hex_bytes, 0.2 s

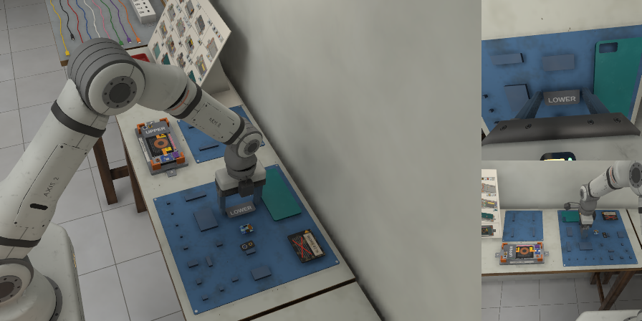R 15 947 785, -1 100 -1, 93 1 38, 81. Camera 965, 1 71 70, 100 -2 0

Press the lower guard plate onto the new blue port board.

8007F88078077FA7FF6B5
